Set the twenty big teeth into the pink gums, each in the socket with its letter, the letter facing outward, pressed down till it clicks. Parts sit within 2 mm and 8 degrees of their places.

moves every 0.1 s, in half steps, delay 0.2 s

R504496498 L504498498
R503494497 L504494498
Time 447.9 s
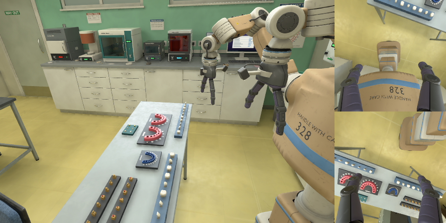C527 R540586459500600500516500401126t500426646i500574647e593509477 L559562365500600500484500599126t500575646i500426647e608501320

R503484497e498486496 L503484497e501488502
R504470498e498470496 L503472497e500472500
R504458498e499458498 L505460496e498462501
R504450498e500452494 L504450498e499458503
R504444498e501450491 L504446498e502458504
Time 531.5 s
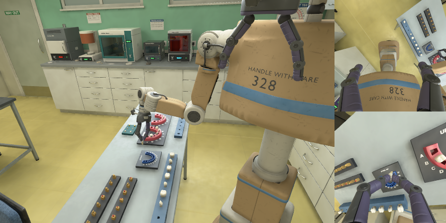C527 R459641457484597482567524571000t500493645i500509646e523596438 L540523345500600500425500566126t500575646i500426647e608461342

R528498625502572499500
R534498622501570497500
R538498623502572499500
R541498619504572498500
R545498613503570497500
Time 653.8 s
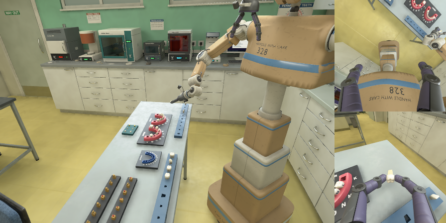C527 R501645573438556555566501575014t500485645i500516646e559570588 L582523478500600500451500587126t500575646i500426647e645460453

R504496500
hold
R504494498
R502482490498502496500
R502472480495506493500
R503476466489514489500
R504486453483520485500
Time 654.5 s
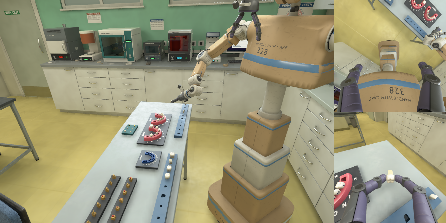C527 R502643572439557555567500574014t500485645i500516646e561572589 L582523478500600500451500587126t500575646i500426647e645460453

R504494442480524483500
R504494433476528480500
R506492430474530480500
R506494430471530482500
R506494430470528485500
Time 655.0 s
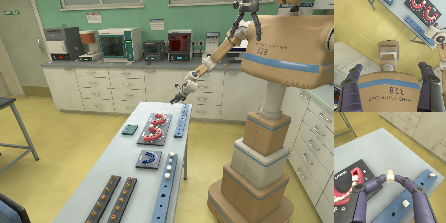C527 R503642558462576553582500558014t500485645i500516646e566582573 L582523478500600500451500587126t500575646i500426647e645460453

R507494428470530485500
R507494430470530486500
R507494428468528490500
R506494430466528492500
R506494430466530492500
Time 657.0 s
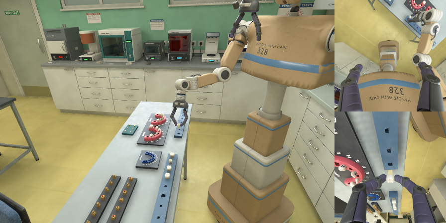C527 R508648492489593464595499469014t500485645i500515646e578585536 L582523478500600500451500587126t500575646i500426647e644461453

R502500499
hold
hold
R504508500498502501500
R503516501496502502500
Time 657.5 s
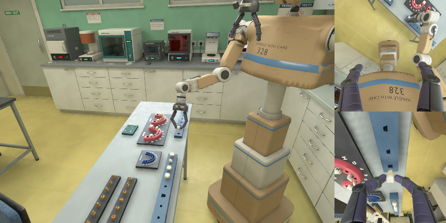C527 R507650492489592463595499468014t500485645i500515646e577585536 L582523478500600500451500587126t500575646i500426647e645461453

R503516501496502500500
R502510499
hold
hold
R503496501
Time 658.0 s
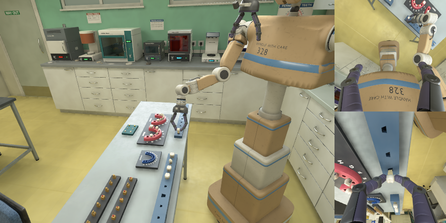C527 R507654492489591461594498467014t500485645i500515646e577585537 L582523478500600500451500587126t500575646i500426647e645461453

hold
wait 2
R504498498504500500500
R503500497508502499500
R504502498
R503502501
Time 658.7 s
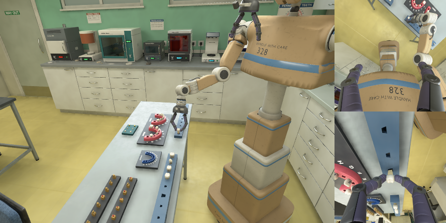C527 R507655491489593464594499467014t500485645i500515646e576584536 L582523478500600500451500587126t500575646i500426647e645461453

R503502501
R502500499
R504500498
hold
hold
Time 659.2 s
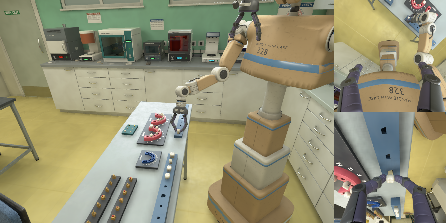C527 R507656492489593465594499466014t500485645i500515646e575584537 L582523478500600500451500587126t500575646i500426647e645461453

hold
R503500501
R503504501
R502504499
R504502498
R504500498
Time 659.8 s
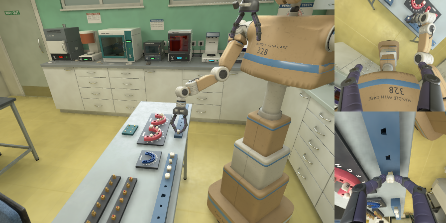C527 R507658492489593465594498466014t500485645i500515646e574584537 L582523478500600500451500587126t500575646i500426647e645461453

Rt500509497i500486495
Rt500503499i500495498
Rt500499500i500501500
Rt500497500i500503500
Rt500496500i500504500
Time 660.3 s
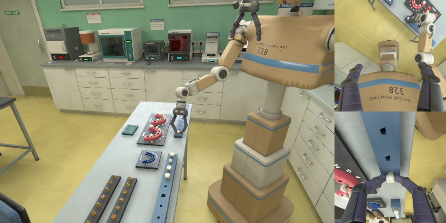C527 R507658491489593465594499466016t500484645i500517646e574583537 L582523478500600500451500587126t500575646i500426647e645461453

hold
Rt500497500i500503500
Rt500498500
Rt500498500i500502500
R504488500
R504476500
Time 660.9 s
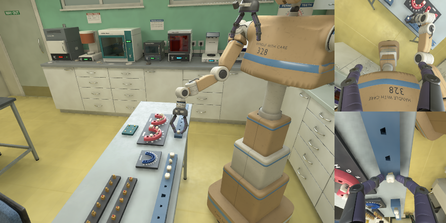C527 R507658491489593465594499466026t500478645i500521646e574583537 L582523478500600500451500587126t500575646i500426647e645461453

R503462501
R502450499
R504444498
R504444498
R504460498
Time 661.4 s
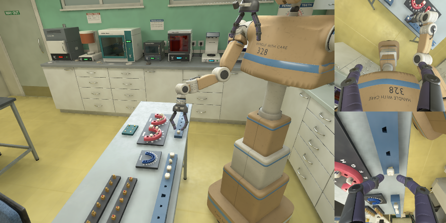C527 R507650492488593465594499466028t500478645i500522646e578585536 L582523478500600500451500587126t500575646i500426647e645461453

R502476499
hold
hold
hold
B501501501
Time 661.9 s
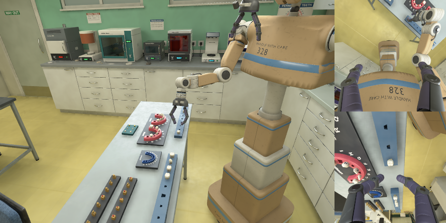C527 R507643491489593465594499466028t500478645i500522646e578585535 L582523478500600500451500587126t500575646i500426647e644461453

B506503503
B512507507
B519511511
R500496496 B525515514
B529518517
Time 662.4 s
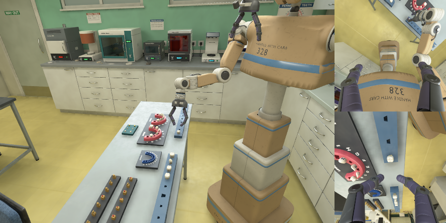C527 R505643484489593464595499468028t500478645i500522646e574584528 L580523472500600500449500586126t500575646i500426647e642461448

B534521520
B538523522
B542525523
B542526524
B542526524
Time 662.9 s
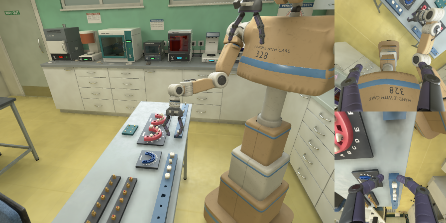C527 R496643454492593464597499475028t500478645i500522646e562585503 L571523447500600500443500582126t500575646i500426647e636461428

B543526525
R505496502 B541525524
B538523522
B535522520
B530518517
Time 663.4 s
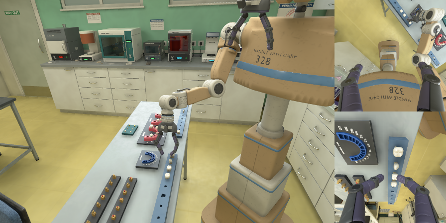C527 R489643417495593463599499484028t500478645i500522646e551585473 L565523417500600500436500577126t500575646i500426647e631461405

B525515514
B519512511
B513508507
B507504504
hold
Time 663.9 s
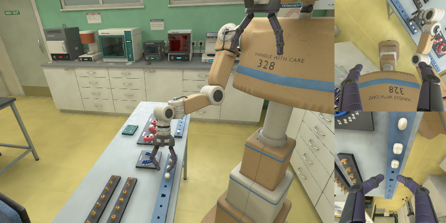C527 R487643397497593463599499489028t500478645i500522646e546585456 L562523401500600500432500573126t500575646i500426647e629460392

hold
hold
hold
hold
hold
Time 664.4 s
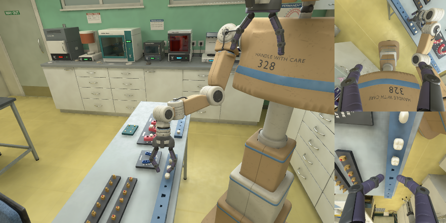C527 R487643396497593463599499489028t500478645i500522646e545585455 L562523401500600500432500573126t500575646i500426647e629461391

hold
hold
R497496493502500499500i500499500 L504498500
R490498482506500500500t500504499i500493498
R482500473513502499500t500502500i500497500
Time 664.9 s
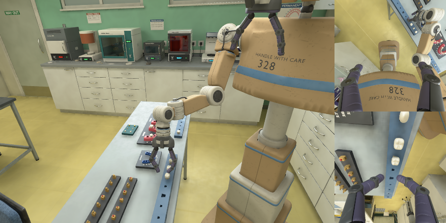C527 R486643396498593463599498489028t500478645i500522646e544584455 L562523400500600500432500573126t500575646i500426647e629461391

R481502469519502499500t500507498i500490497
R487502479524502496500t500498501i500503501
R499500492526504495500
R512500508525504498500i500506502
R524500520523502499500
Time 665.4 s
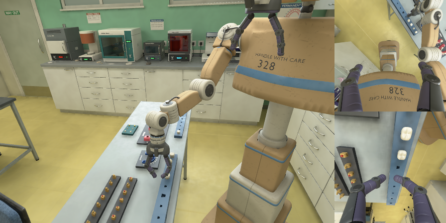C527 R482645390500598481599497487022t500480646i500519646e531571447 L562523400500600500432500573126t500575646i500426647e629461391

R529498529519502499500
R532498530516502496500
R528500525512502497500
R523498519508500499500
R516498513
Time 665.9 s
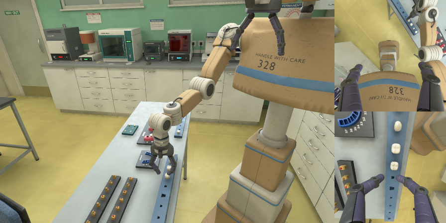C527 R488646397502600497599498484026t500478646i500521646e533573448 L562523400500600500432500573126t500575646i500426647e629461391

R510498509502500499500
R506498504502500499500
hold
hold
hold
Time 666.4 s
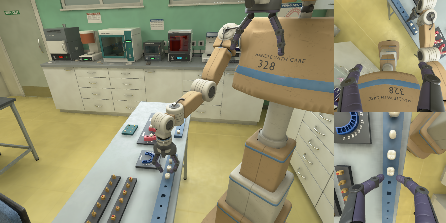C527 R490646399503600500599497484026t500478646i500521646e534575449 L562523400500600500432500573126t500575646i500426647e629461391

R507506506502502499500
R508516510
R506522508503502501500
R503522503
R503516501
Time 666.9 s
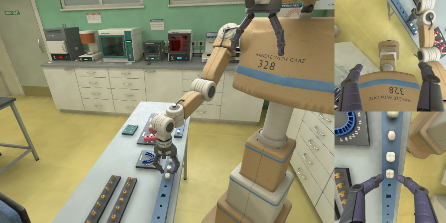C527 R490650400503600501599497483026t500478646i500521646e534574448 L562523400500600500432500573126t500575646i500426647e629461391

R505510502t500505500i500495500
hold
Rt500505500i500495500
Rt500505500i500495500
Rt500505498i500492497
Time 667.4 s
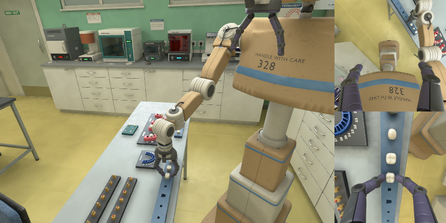C527 R490653400503600501598498483018t500482646i500517647e533573448 L562523400500600500432500573126t500575646i500426647e629461391

Rt500515493i500477489
Rt500524487i500464479
Rt500527485i500462476
R504494500i500462477
R504482500
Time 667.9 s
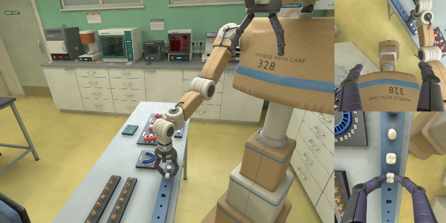C527 R490653400503600501598498483013t500485645i500515646e533573448 L562523400500600500432500573126t500575646i500426647e629461391

R503466503
R503456516500504500500
R501452532500510500500
R498458557500518500500
R494470578499526498500
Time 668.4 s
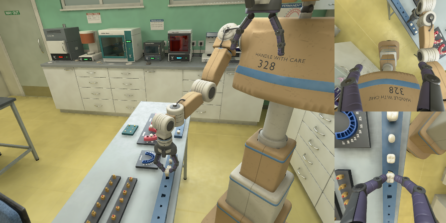C527 R490645403502600500598498480013t500485645i500515646e536578452 L562523400500600500432500573126t500575646i500426647e629461391

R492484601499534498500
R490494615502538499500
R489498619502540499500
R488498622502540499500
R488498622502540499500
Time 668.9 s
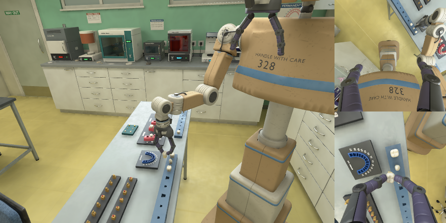C527 R487641429502600499587497451013t500485645i500515646e542589468 L562523400500600500432500573126t500575646i500426647e629461391

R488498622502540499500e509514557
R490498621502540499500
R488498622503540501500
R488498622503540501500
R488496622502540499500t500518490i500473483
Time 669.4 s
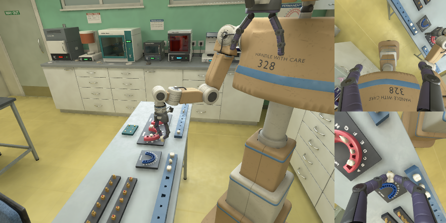C527 R484641462502600498564497423000t500494641i500504641e547593482 L562523400500600500432500573126t500575646i500426647e629461391

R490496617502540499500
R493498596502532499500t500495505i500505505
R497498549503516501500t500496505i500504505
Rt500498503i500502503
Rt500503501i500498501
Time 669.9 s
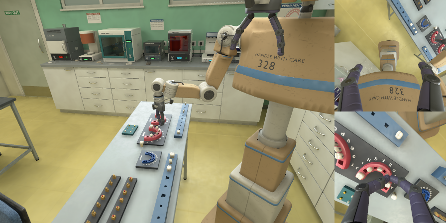C527 R481641488502600497539497408000t500491645i500507645e547594490 L562523400500600500432500573126t500575646i500426647e629460391

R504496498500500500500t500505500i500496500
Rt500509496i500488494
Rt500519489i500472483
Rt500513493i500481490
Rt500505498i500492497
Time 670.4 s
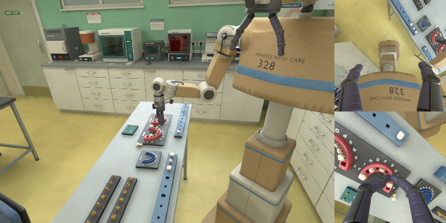C527 R481641488501600498538497408000t500494645i500505646e547594490 L562523400500600500432500573126t500575646i500426647e629460391

Rt500501499i500496499 B503500500
R503496501i500496499 B510501499
Ri500496498 B519501498
Rt500502499 B528502497
B535502497
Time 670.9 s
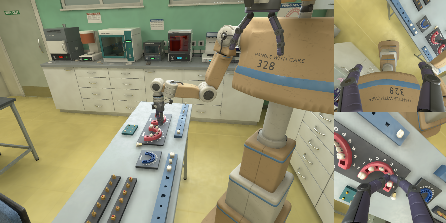C527 R478641485501600497538497408000t500492646i500506646e544594487 L560523398500600500432500573126t500575646i500426647e626461387

B539502497
B537502497
B533502497
B527502497
Ri500497499 B518501498
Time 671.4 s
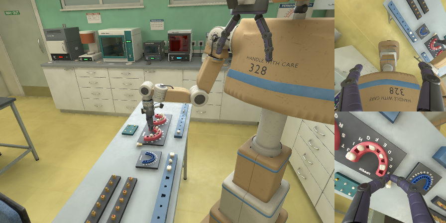C527 R465641472502600498537497407000t500492646i500506646e531594474 L545524384501600500433500574126t500575646i500426647e612460374

hold
hold
hold
hold
hold
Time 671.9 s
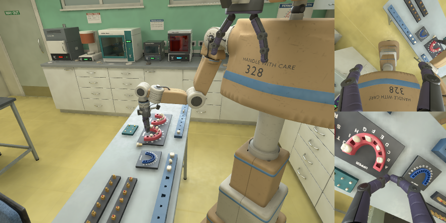C527 R463641471501600497537497407000t500492646i500506646e529594471 L543523382500600500433500574126t500575646i500426647e609460371

hold
hold
hold
hold
hold
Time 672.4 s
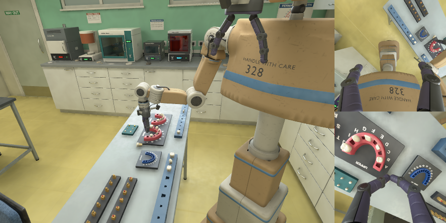C527 R462641470501600498537497407000t500492646i500506646e528594471 L542523381500600500433500574126t500575646i500426647e609460371

R484500498500510500500t500501499i500497499
R462502497500522500500t500495500i500505500
R434506497500540500500t500484501i500517501
R415510494501558502500t500478500i500524500
R408512493503574501500t500483500i500520500
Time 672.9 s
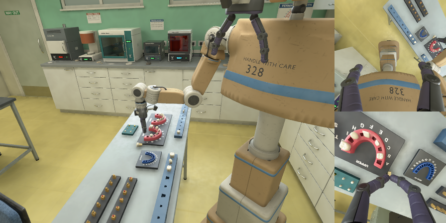C527 R454642470502600497521497402008t500486646i500511646e521591470 L542523381500600500433500574126t500575646i500426647e609461371

R414510493503584501500i500511500
R436504492503590503500t500498500
R459498491503592503500i500501500
R488494492503590501500t500501500
R512494493501590502500e488486477
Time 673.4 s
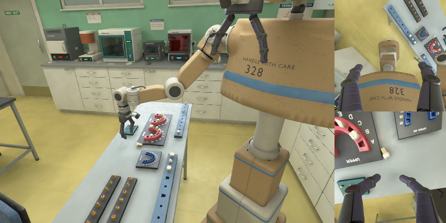C527 R434646468500600499447499415043t500469646i500529647e500576464 L542523381500600500433500574126t500575646i500426647e609460371

R534496492503582501500t500501500i500499500
R549496492502572499500
R557506496502560499500
R554516499501548497500
R545528498499536498500
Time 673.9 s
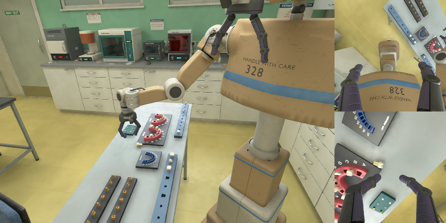C527 R442646466499600500404499471041t500471646i500529647e504579461 L542523381500600500433500574126t500575646i500426647e609460371

R534534499500524500500
R523532499502514499500
R514522498
R508510499500502500500
R506502500500502500500
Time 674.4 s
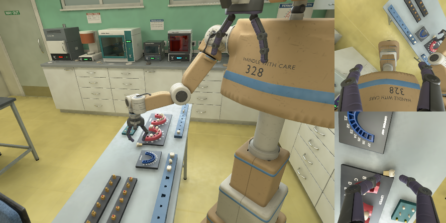C527 R449654466500600500400500492041t500471646i500529647e509583458 L542523381500600500433500574126t500575646i500426647e609461371

hold
hold
R503504503
R502514506500498500500
R503520503
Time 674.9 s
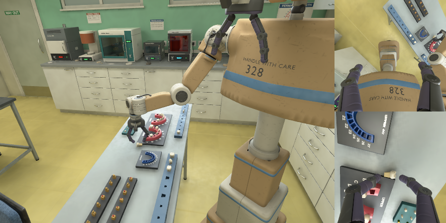C527 R449656466500600500400500493041t500471646i500529647e509583457 L542523381500600500433500574126t500575646i500426647e609460371

R503522501
R503520501
R504516498
R504510498
R504506500t500505500i500495500
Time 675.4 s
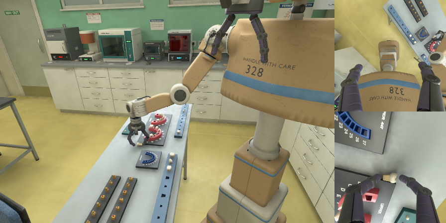C527 R449662467501600500400501492041t500471646i500529647e508582456 L542523381500600500433500574126t500575646i500426647e609460371

hold
Rt500505500
Rt500505500i500495500
Rt500505500i500495500
Rt500501500i500499500
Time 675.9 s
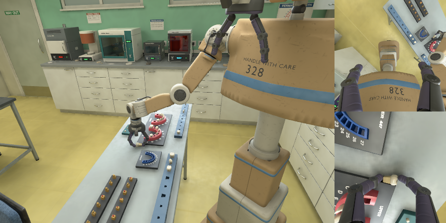C527 R449663467500600500400500492032t500476646i500525647e508582456 L542523381500600500433500574126t500575646i500426647e609461371

Rt500503499i500495499
Rt500504498i500493498
R504500500
R503500497t500504499
R500500489500498500500
R493500479500490500500
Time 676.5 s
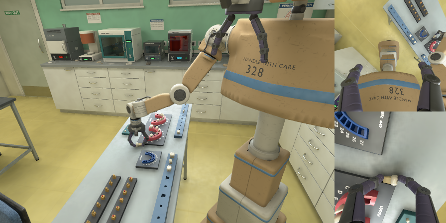C527 R449663467500600500400500492030t500477645i500524646e508582456 L542523381500600500433500574126t500575646i500426647e609461371

R488500470500480500500
R484500468500464500500
R482500468500446500500
R484500472498430501500
R487500475498422501500
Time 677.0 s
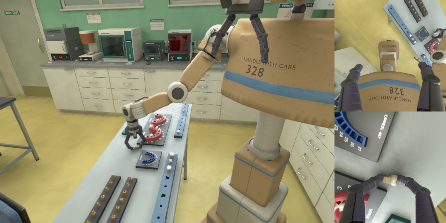C527 R445663460500600501406501466030t500476646i500524646e504578455 L542523381500600500433500574126t500575646i500426647e609461371

R491500480498414501500
R494500485498412501500
R496500491499414503500
R500500494499414503500
R502500495498414501500
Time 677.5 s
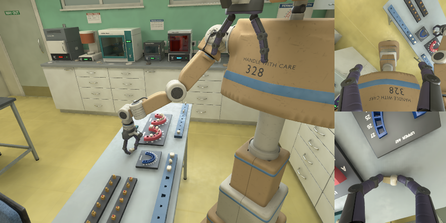C527 R441663455500600501455501411030t500476646i500524646e504579458 L542523381500600500433500574126t500575646i500426647e609461371

R503500497498412501500
R504500500498414501500
R505500502500414500500
R505500502500424500500
R505500502499436498500
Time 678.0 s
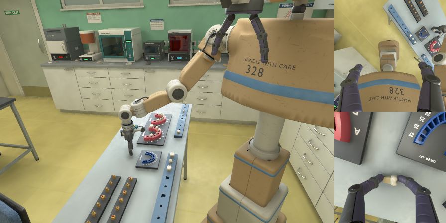C527 R441663454500600500531501405030t500477646i500524646e504580463 L542523381500600500433500574126t500575646i500426647e609461371

R507500501499454498500e494494502
R507500501500472500500
R506500500500486500500
R504500500500494500500
hold
